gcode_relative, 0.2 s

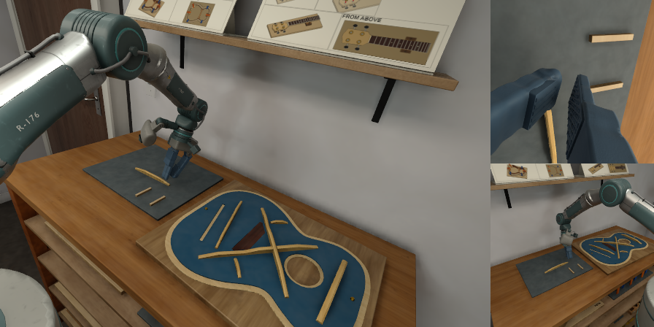R 617 170 66, -36 10 -93, -88 29 37, 12. Base. Camera 88 -383 548, 79 39 -47, 51 -85 14

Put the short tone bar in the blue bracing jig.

G91 G1 X4.1 Y33.6 Z-1.8 A0.2 B0.3 C7.1 S12.1
